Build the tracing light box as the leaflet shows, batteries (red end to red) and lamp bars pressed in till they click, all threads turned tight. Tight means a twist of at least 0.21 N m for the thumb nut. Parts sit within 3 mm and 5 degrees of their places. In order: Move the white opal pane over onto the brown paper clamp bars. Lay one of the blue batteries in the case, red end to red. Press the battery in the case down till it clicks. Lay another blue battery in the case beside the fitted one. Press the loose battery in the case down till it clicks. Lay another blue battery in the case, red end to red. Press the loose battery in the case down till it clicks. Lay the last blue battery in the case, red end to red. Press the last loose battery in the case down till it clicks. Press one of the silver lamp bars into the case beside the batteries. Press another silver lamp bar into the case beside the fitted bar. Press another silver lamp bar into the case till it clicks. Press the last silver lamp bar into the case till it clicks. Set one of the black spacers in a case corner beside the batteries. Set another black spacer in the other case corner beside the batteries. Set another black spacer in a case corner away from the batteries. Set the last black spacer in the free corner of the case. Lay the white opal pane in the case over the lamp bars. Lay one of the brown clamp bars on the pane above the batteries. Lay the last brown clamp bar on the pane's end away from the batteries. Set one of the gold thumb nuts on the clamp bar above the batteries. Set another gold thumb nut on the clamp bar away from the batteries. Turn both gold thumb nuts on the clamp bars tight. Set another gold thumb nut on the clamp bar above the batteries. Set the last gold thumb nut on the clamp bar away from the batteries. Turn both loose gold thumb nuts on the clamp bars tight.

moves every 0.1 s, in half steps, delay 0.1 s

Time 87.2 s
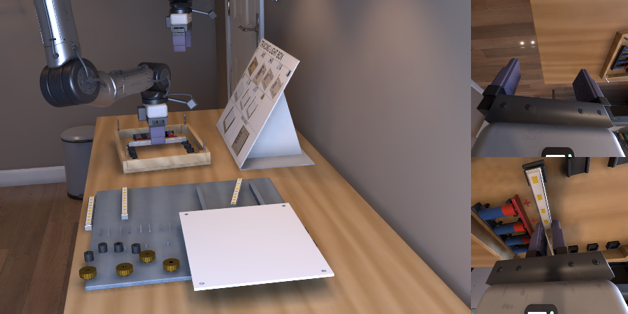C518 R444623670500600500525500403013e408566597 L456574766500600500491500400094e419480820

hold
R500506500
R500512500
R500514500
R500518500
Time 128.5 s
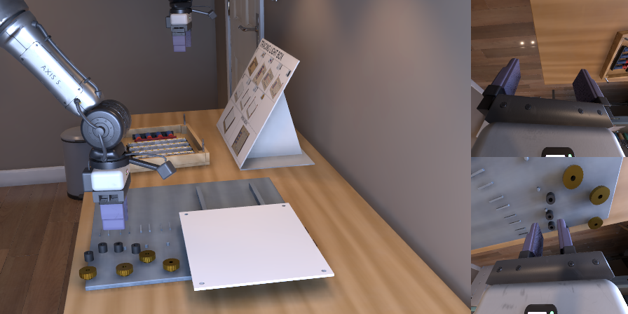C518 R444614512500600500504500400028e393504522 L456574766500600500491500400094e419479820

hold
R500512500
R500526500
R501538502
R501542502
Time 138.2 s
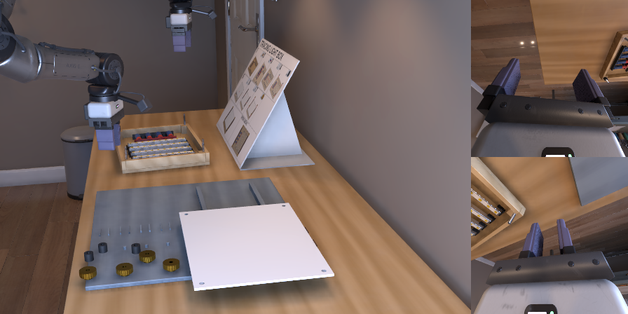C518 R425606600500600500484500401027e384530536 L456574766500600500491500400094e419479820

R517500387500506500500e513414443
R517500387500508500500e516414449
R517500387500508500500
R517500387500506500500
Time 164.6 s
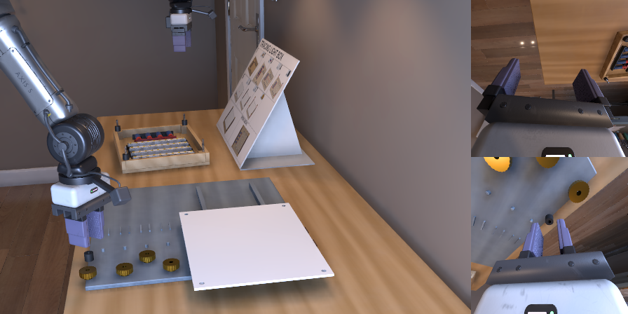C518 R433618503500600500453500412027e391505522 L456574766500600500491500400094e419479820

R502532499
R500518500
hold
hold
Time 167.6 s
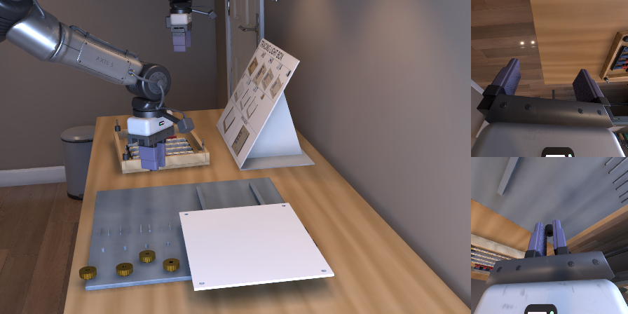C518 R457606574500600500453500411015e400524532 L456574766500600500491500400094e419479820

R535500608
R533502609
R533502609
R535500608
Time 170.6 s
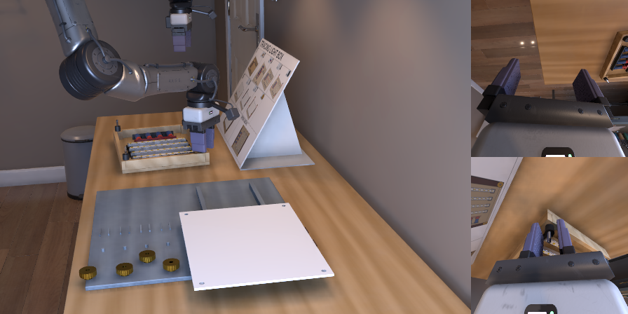C518 R477618636500600500454500411027e425555575 L456574766500600500491500400094e419480820

R502456499
R502448499
R500452500
R500466500
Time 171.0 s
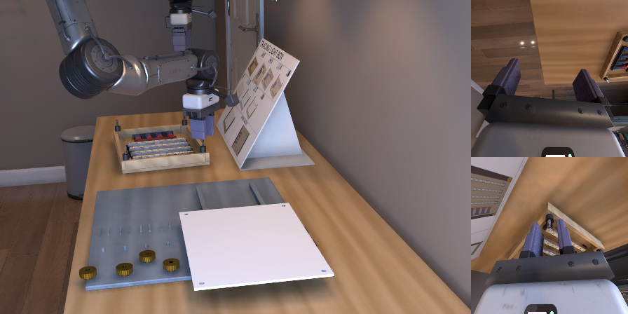C518 R477609636500600500453500411027e426554573 L456574766500600500491500400094e419480820

R500482500
hold
hold
hold
B501497499
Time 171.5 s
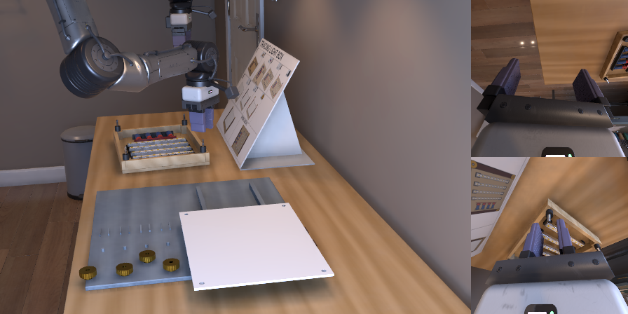C518 R477605636500600500454500411027e426554572 L456574766500600500491500400094e419480820

B503489497
B506477494
B509465491
B512454488
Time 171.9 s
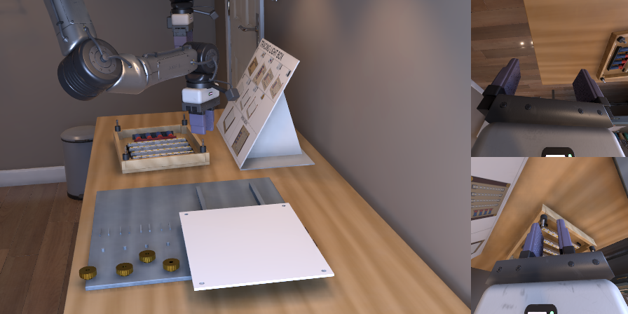C518 R478605627500600500452500412027e426554563 L459574757500600500490500401094e423479811

B515446486
B518441485
B519438484
B519437483
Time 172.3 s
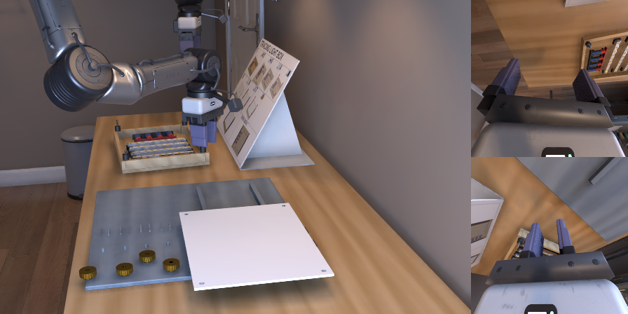C518 R480605597500600500448500414027e426554536 L467574728500600500485500401094e433480785

B520439484
B520444485
B518450486
B515458488
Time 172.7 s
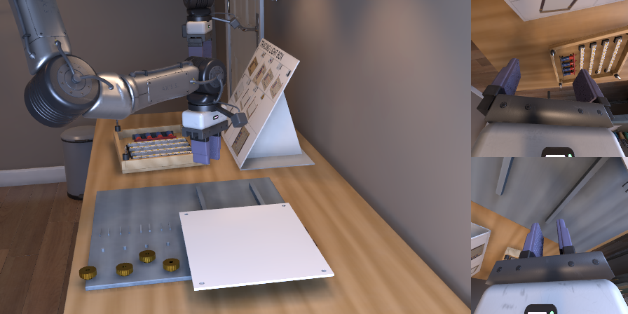C518 R483605568500600500444500417027e426554510 L475574699500600500481500402094e444480758

B512468491
B508480495
B503491498
hold
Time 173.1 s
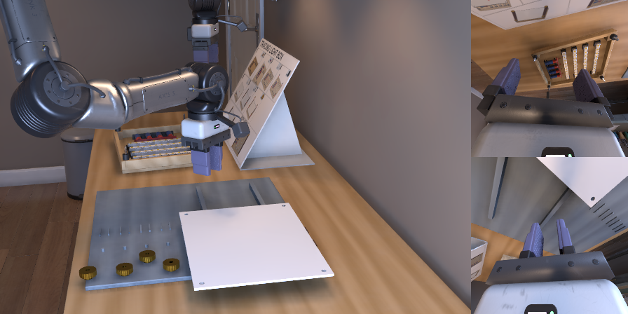C518 R484605556500600500443500418027e425554499 L479574687500600500479500402094e449480746

R498500504
hold
hold
hold
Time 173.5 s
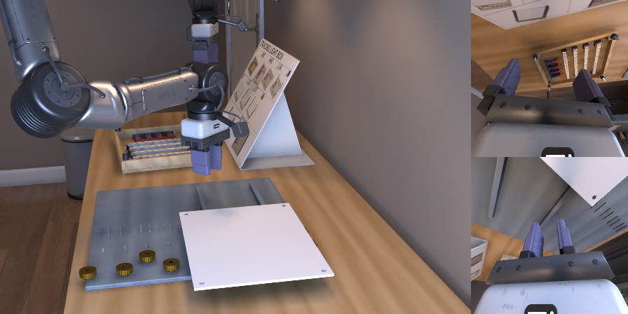C518 R483605557500600500443500418027e425554499 L478574688500600500479500402094e448480747

L503506472497498500500
L509512441497496500500
L513518410494494499500
L514522396493492498500
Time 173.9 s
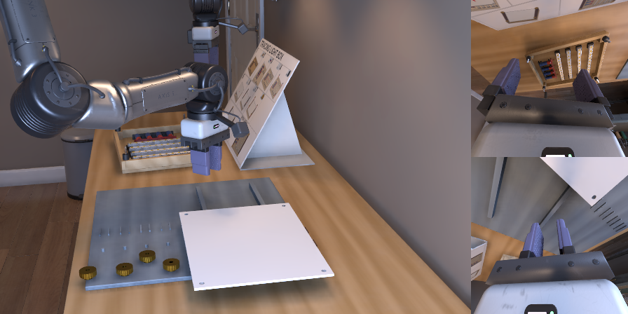C518 R483605557500600500443500418027e425554499 L480576677500600498482498402094e460484742

L517524389492492499500
L517524387493492501500e603552430
L517522387493492501500e595552424
L515522388493494498500e584552420
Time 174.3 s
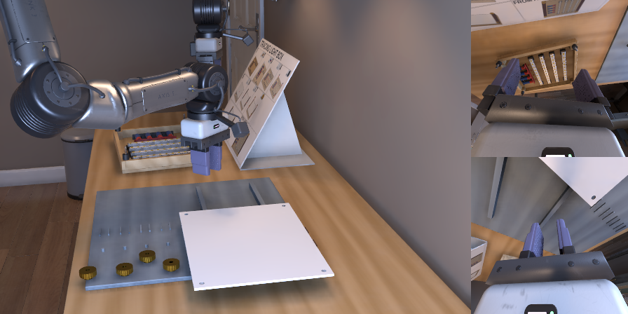C518 R483605557500600500443500418027e425554499 L483581653501600493488493401094e481495728

L514524389492494499500e570554418
L514524389492492499500e562552412
L515522388492492499500e556550409
R499500496500498500506 L517522389492492499500e546548410
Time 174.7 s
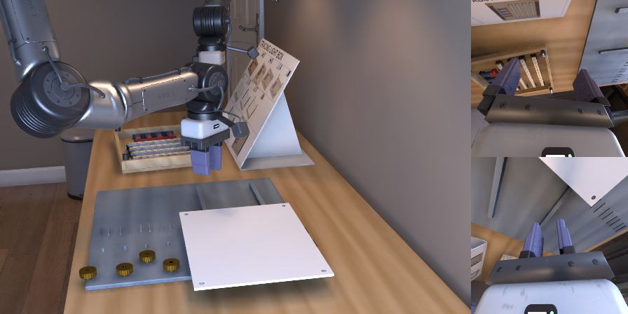C518 R483605557500600500443500418027e425554499 L486586629502599487493488401094e495506709

R507500477503494500500 L517524389493492501500e539548408
R515500452506486501515 L517522389493492501500e530546407
R526500423511478501500 L515522388492492499500e523544407
R531502404514474502511 L515522388492492499500e518540407
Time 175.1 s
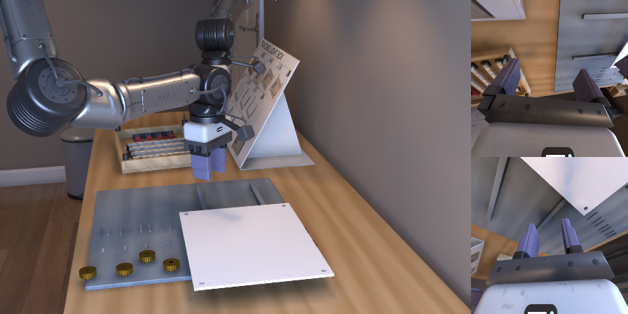C518 R486605547499600504451503413042e425550492 L489591606503598482499483402094e502516689

R533502394513470500500 L515524388492494499500e512538406
R536500394514470499511 L515522388493494501500e506534405
R534502396514470499500 L517522389493492501500e501532405
R533500394513470497510 L517522389492492499500e496530406
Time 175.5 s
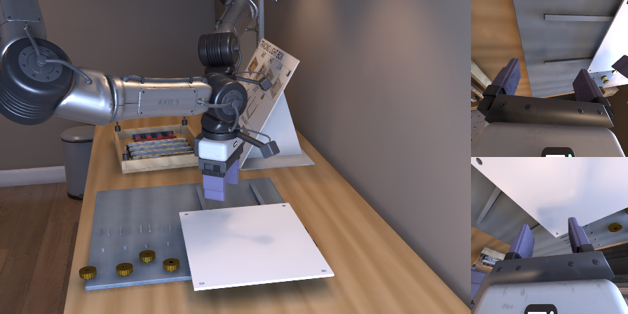C518 R493606525497599514471513405061e425541481 L492596582503597478504477403094e503524668

R532500395513470497500 L517522389492492499500e492528407
R534500396515470496510 L515522388491492502500e485524404
R536502394515470496500 L515524388491492502500e480522401
R533502394515470496511 L517524389492494499500e475518402
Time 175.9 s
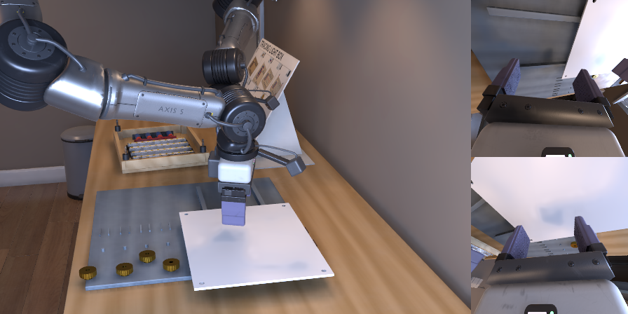C518 R500606502496597524493524403080e427534475 L495601558504596472510472405094e500529647

R531502398513472494500 L516524392492494499500e470516401
R532502403512472493505 L516524398493494501500e464512403
R526512423511478494500 L512526422494494499500e465512421
R517518451507486497500 L508526450
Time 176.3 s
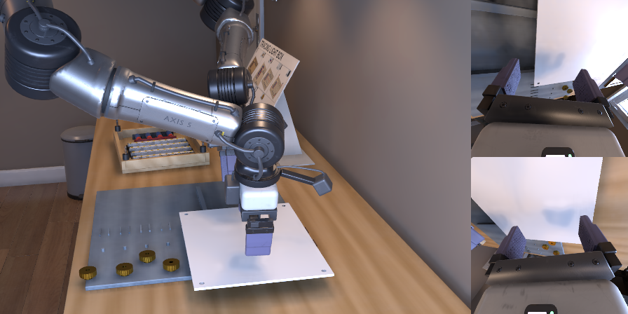C518 R506606484495595532510532406094e432531475 L498606538505595468514468406094e495532631

R507516479503492498500 L504518479497498500500
L503506495
hold
hold
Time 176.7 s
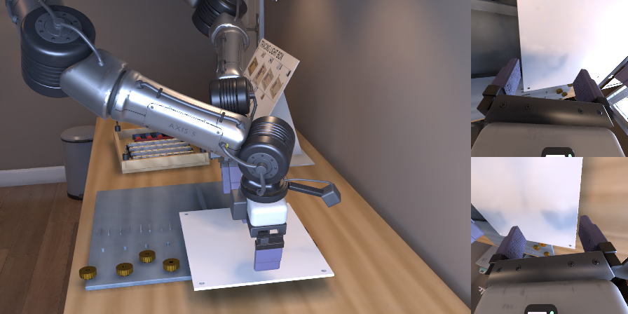C518 R507609479495594534515534407094e437531477 L499609534505594466516466407094e490533624

hold
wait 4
R500500503 L501502502
hold
R501500502
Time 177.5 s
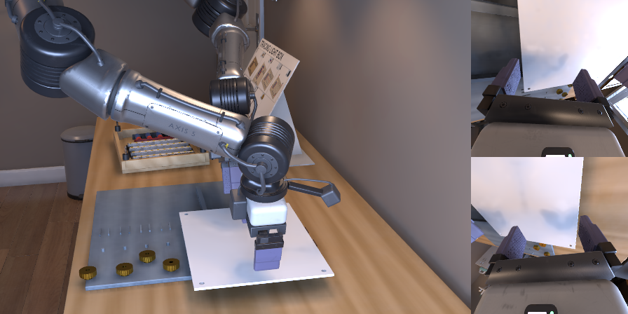C518 R507609480494594534515534407094e437531477 L499609534505594466516466407094e490533624

hold
hold
R500518500 L499516498
R499534498 L498534497
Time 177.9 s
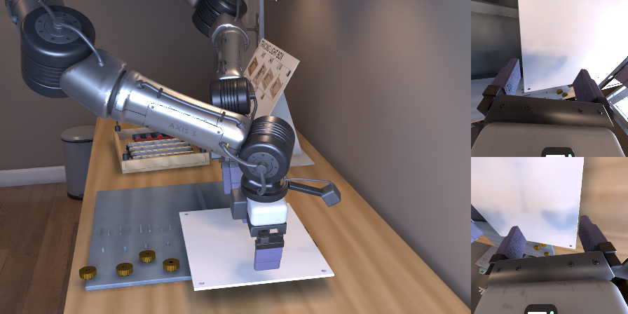C518 R508610480495594534515534407094e437532478 L499610534505594466516466407094e490534624

R497542500 L494542499
R499540498 L499538498
R501528504 L501528494
R500516510 L503516490
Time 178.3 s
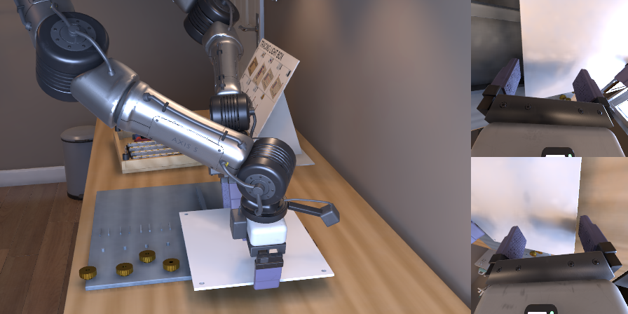C518 R507617480494594534515534407094e440534482 L498618533505594466516466407094e486536621

R496506511 L503506488
R497502512 L502502486
hold
hold
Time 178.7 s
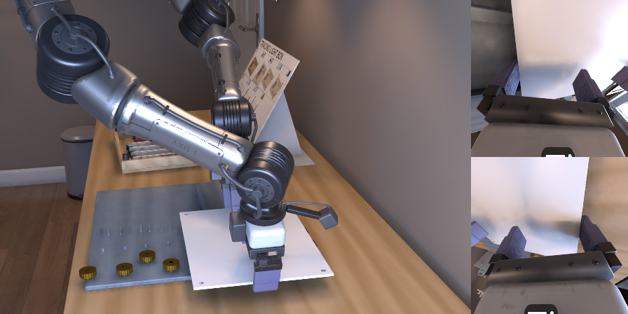C518 R507619481495594533515533407094e440535483 L499619532505594467516467407094e483537618

hold
R499484508 L499480493
R499468508 L501464494e524484514
R498452514 L500448500e536478525
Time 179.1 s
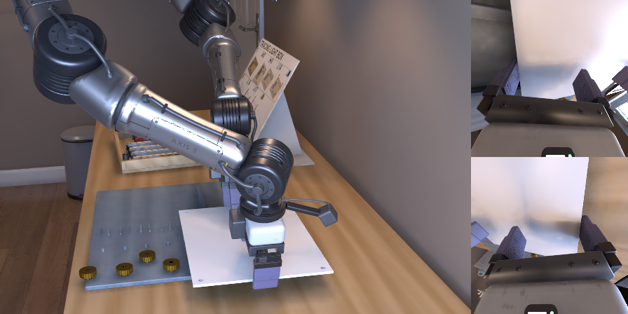C518 R507616481495594533515533407094e438534481 L498616532505594467515467407094e485535619

R494446528 L494442512
R482458555 L481454541
R472476581 L470472565
R466490599504498502500 L465486584497498500500
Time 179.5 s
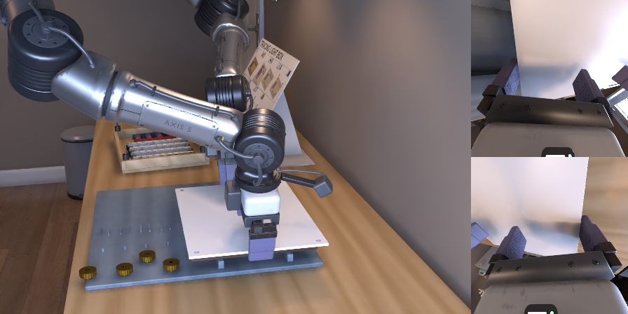C518 R504607490495595532515533407094e430533475 L495608541506594467516467407094e493534632

R464496603 L463492588e518506593
R463498604503498500500 L460494588497498500500e511504591
R463498604 L460496588e504506589
R463498604503498500500 L462496590e498508591
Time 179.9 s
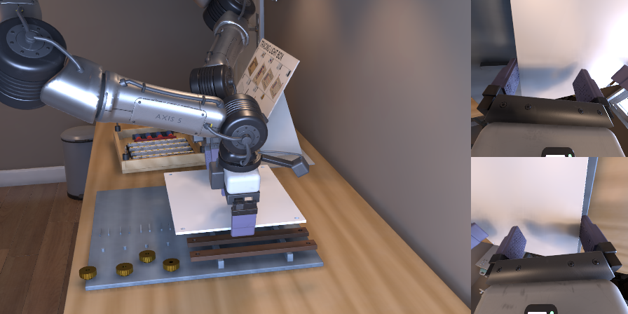C518 R498606507494595532516532407094e426535475 L488607558506594467517467407094e495535647

R464498606 L463496588498498501500e494504589
R464496606504496499500 L463496588e490502587
R463498604 L462496590e486500588
R463498604504498502500 L460496588497498500500e482498589
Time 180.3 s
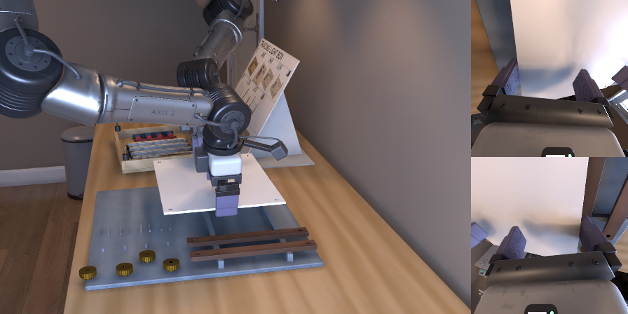C518 R490606527494595532518533407094e423539478 L481607578506594468518467407094e495536666

R461498605 L462496590e477494587
R463498604503498500500 L463496588e475492587
R463498604 L463496588e472490587
R462496607503498500500 L462496590497498500500e467486587
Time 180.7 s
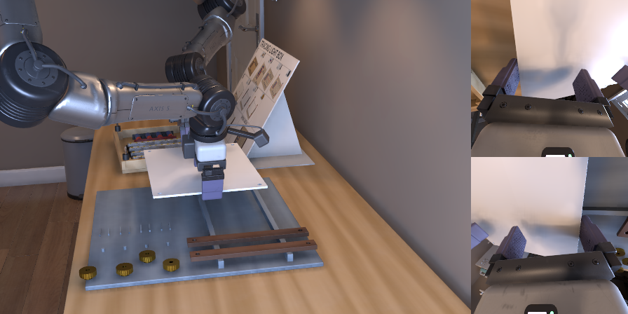C518 R482606550493595532519533407094e422546486 L472606600507594468519467407094e489534689

R463496604 L462494590e463480586
R463496604504496502500 L462494587497498500500e459478584
R463498604 L463496588e458474582
R463498604 L463496588e457468581
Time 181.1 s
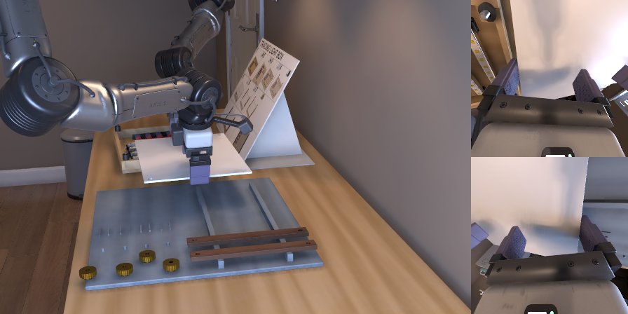C518 R476606567492594532520533408094e423551493 L465606617507594468520467408094e483531703

R461496605503498500500 L462494590497498500500e453462579
R461496605 L462496590e449460574
R461496605503498500500 L463496588e449456571
R463496604 L463494588e448452567
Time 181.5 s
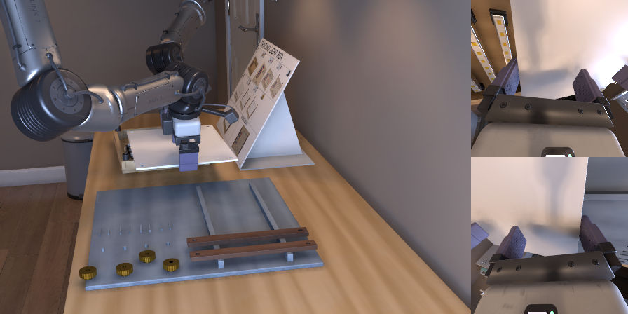C518 R468605590492594532521533408094e424559509 L456606640508594468522467408094e471521723

R463496604503498500500 L462494587497498500500e448448562
R460496604 L462496587e448446557
R462496602503498500500 L462496587e449444551
R463496601 L463494586e454442545
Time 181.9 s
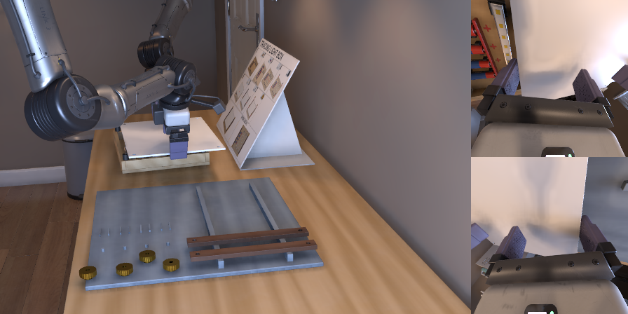C518 R461605607492594532522533408094e424562520 L449606657508594468523467408094e462513733

R465496597503498500500 L467494580497498500500
R470496581 L473496565
R476494563 L479496547
R487496536 L491498520
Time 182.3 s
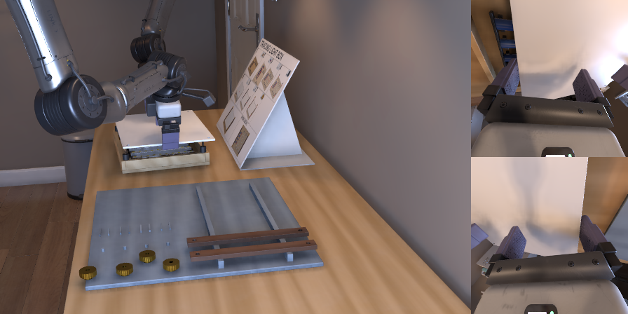C518 R455605626492594532523533408094e424565537 L442605675508594468524467409094e452500742

R494496518 L497498502
hold
hold
hold
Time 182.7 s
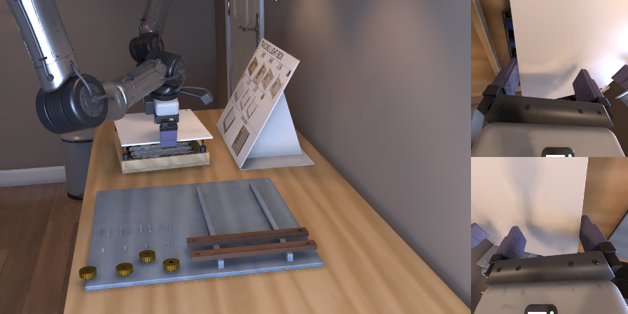C518 R454605627491594532523533408094e423565539 L441605677508594468524467409094e452499742

hold
hold
R495500519 L498500504
R492502535 L495502519
R487504548 L491504533
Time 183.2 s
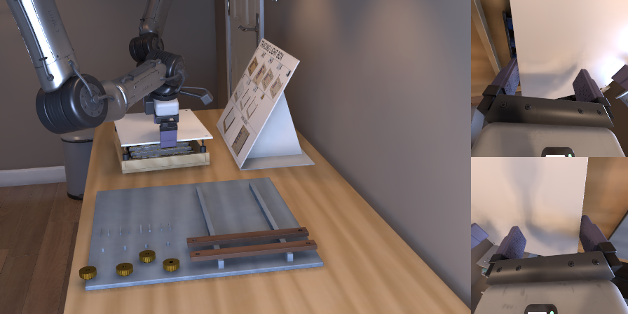C518 R454605628491595532523533408094e423565539 L441606677508594468524467409094e451499742

R486506552 L492504537
R485510545 L492510532
R487512538 L493514523
R493514523e502498516 L496516508
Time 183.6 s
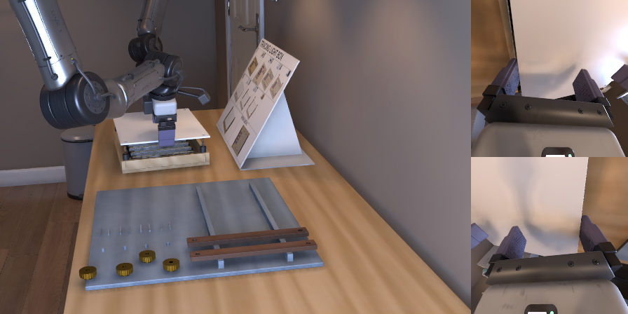C518 R452608637491594532523533408094e422565548 L439608687508594468524467409094e448496744

R497514512 L500514497
R499514506 L504514492
R497516505503500500500 L503516490
R496518508 L501518492
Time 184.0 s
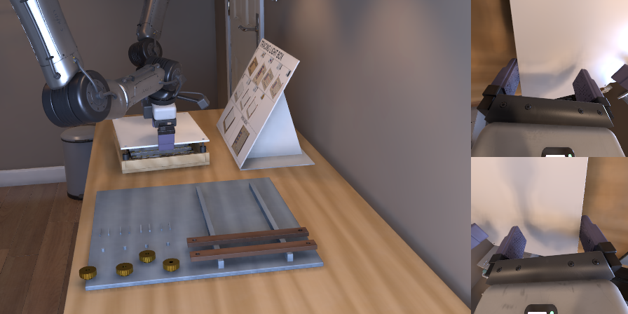C518 R451611638492594532523533408094e423565549 L438611688508594468524467409094e449498743

R498518507 L501520492
R498510507 L504512492
hold
hold
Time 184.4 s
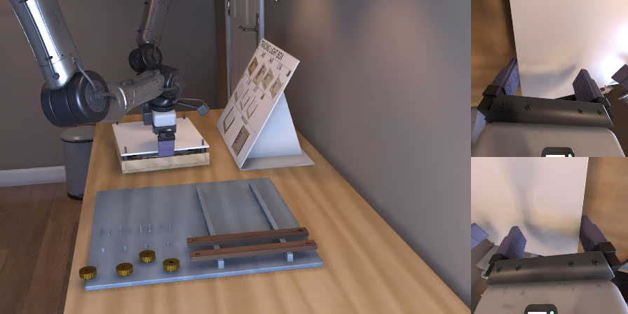C518 R451614638492594532523533409094e423565549 L438615688508594468524467409094e449501743

hold
hold
R501498494 L500498503
R503492485 L496492514
R505472481 L494470518
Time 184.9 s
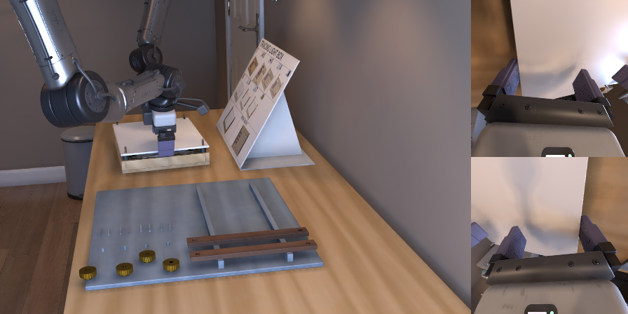C518 R451614637491594533523534409094e422565547 L438614689508594467523466409094e448500743

R504450486 L497448512
R503446495 L501446507
R500458497 L500456503
R499476498 L499476498
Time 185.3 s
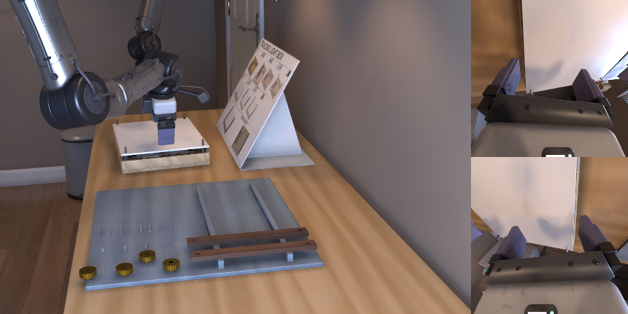C518 R452604635492594533523534409094e423565545 L437604691508594467523466409094e446490746

L500492500
hold
hold
R501500502 B500501501
B498507506
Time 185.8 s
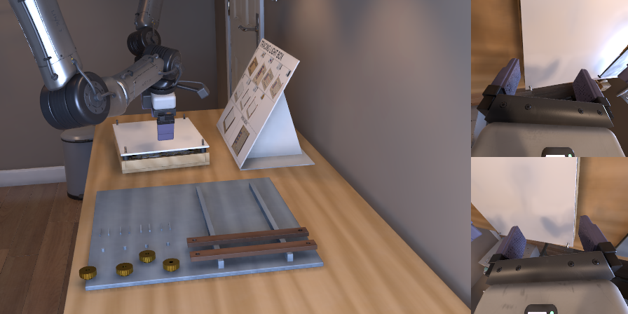C518 R452603635491594533523534409094e423565545 L437603691508594467523466409094e446489746

B493518517
L499498506 B488530529
R496500508 B484541540
B482551549
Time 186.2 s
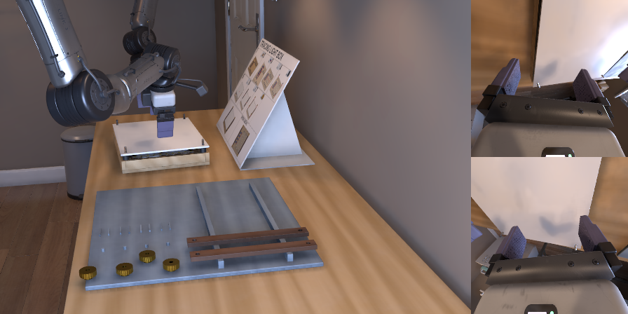C518 R448603647489594532529534410094e426565559 L431603702510594467529466411094e433489761

B482558555
B484561557
L500500500 B486562557
B489559555
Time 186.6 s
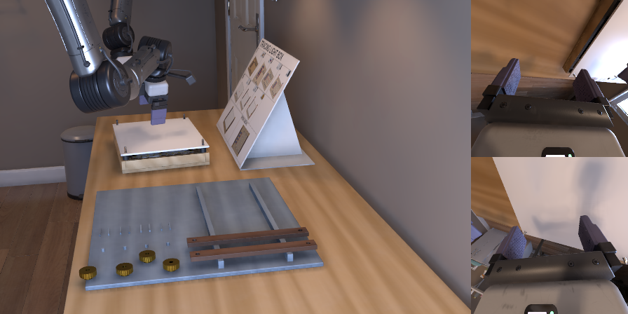C518 R439603676485594531541534415094e429565582 L414603728515594469541466415094e411489783

B493553549
B496544540
B498533530
B499520518
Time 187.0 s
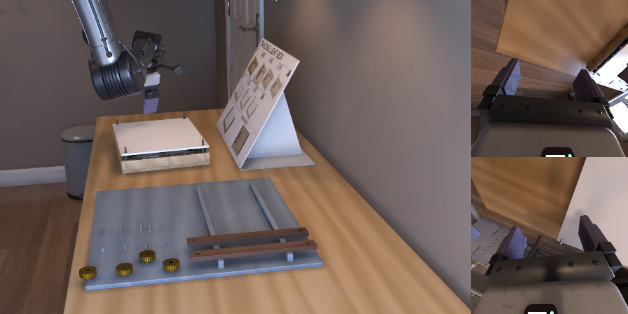C518 R428603707481594528554534423094e433565614 L395603754519594472554466423094e382489810

hold
hold
hold
hold
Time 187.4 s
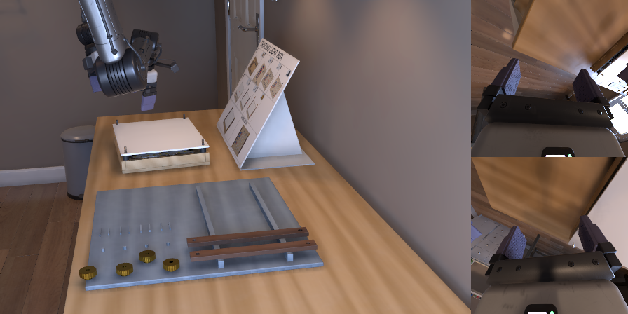C518 R426603710480594527555534424094e433565616 L392603757520594472555466424094e380489811

hold
hold
hold
hold
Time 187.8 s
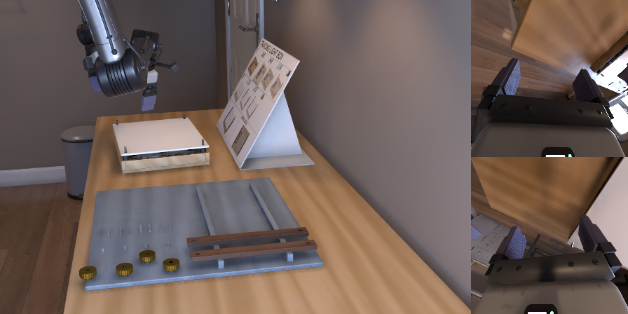C518 R426603710480594527555534424094e433565616 L392603757520594472555466424094e380489811

R509500470497502500500
R521500437497504500494
R530502407496506498500
R532502395494506499491
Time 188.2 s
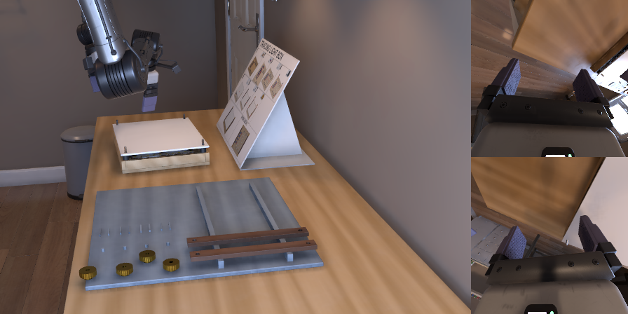C518 R429603702481594527554533422094e434565606 L392603757520594472555466424094e380489811

R535502390494506499500
R536502392493506498493e514486399
R537502389493508498500e514478399
R537502389493508498496
